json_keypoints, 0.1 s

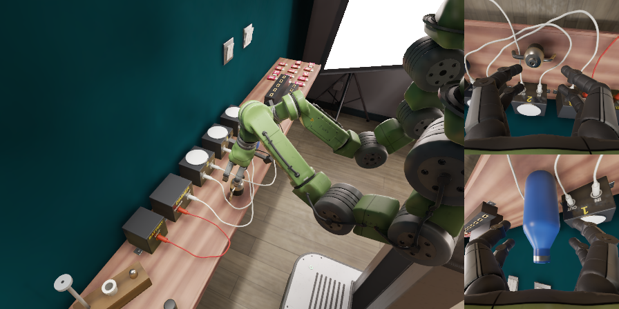R 536 -204 149, 58 -41 -70, 57 82 0, 99, tips 18 -58 147, 18 58 146, -18 58 147, -18 -58 147. L 512 56 121, 21 -4 -98, -3 100 -5, 61, tips 18 38 146, 18 -39 146, -18 -39 146, -18 38 146. Base. Camera 276 621 766, 30 -67 -68, -91 -42 2
{"right": {"points": [466.2, -155.1, 233.6, 501.7, -253.0, 149.2, 570.1, -155.3, 149.0], "thumb": [18.1, -57.7, 146.7], "index": [18.4, 57.5, 146.4], "middle": [-18.4, 57.6, 146.8], "ring": [-18.4, -57.8, 146.7]}, "left": {"points": [486.4, 61.4, 238.1, 510.2, 96.7, 118.8, 512.9, 15.5, 123.1], "thumb": [18.4, 38.4, 146.1], "index": [18.4, -38.9, 146.5], "middle": [-18.4, -39.0, 146.4], "ring": [-18.4, 38.3, 146.4]}, "base": [0.0, 0.0, 0.000]}

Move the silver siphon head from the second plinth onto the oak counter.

{"right": {"points": [452.8, -145.1, 257.2, 488.1, -243.1, 172.8, 556.8, -145.2, 172.5], "thumb": [18.1, -57.9, 146.6], "index": [18.4, 57.9, 146.3], "middle": [-18.4, 58.0, 146.8], "ring": [-18.4, -58.1, 146.6]}, "left": {"points": [455.7, 93.2, 253.7, 505.3, 124.3, 141.2, 508.1, 43.1, 149.6], "thumb": [18.4, 38.6, 146.1], "index": [18.4, -39.3, 146.5], "middle": [-18.4, -39.3, 146.4], "ring": [-18.4, 38.6, 146.4]}}
